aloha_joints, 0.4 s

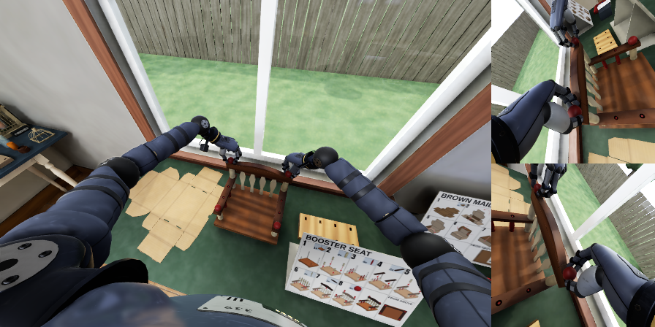R joints 48 25 -58 83 47 -58 7, 606 -57 294, 0 0 -100, 77 64 0, 22, tips 13 28 124, 24 66 126, 6 64 124, -10 43 56, -22 42 51. L joints 55 37 -59 65 93 -63 -59, 615 216 293, 0 0 -100, -33 95 0, 20, tips 18 -28 124, 24 -62 125, 6 -65 125, -10 -43 56, -22 -41 51. Torso joints 929. Base. Head 14 49. Camera 126 19 877, 63 16 -76, 25 -97 0
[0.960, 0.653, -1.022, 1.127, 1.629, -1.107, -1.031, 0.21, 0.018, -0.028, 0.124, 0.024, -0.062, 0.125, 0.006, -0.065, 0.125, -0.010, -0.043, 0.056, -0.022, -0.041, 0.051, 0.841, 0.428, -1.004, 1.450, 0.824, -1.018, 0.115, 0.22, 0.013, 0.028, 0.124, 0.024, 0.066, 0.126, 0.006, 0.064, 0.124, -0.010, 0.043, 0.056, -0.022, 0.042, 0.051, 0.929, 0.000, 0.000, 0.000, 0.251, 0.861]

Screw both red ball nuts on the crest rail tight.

[0.987, 0.611, -1.014, 1.039, 1.673, -1.202, -1.196, 0.05, 0.012, -0.048, 0.118, 0.022, -0.056, 0.123, 0.006, -0.055, 0.121, -0.010, -0.043, 0.055, -0.022, -0.041, 0.051, 0.808, 0.404, -0.988, 1.498, 0.642, -1.084, 0.366, 0.06, 0.023, 0.057, 0.113, 0.021, 0.047, 0.120, 0.006, 0.052, 0.119, -0.010, 0.043, 0.056, -0.022, 0.042, 0.051, 0.929, 0.000, 0.000, 0.000, 0.253, 0.861]
